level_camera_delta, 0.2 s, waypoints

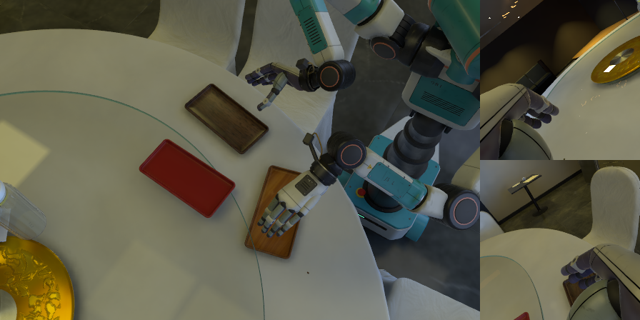R 12 972 711, -80 50 -34, -26 21 94, 93, tips 15 -10 122, 21 103 119, 4 105 123, -13 105 119, -28 101 98. L 63 1017 387, -31 91 -25, 70 40 58, 93, tips 15 10 122, 21 -103 119, 4 -105 123, -13 -106 119, -28 -102 98. Camera 2049, -3 89 46, 100 3 0

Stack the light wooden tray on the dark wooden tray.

R498525497499500501500 L500521500500500502500
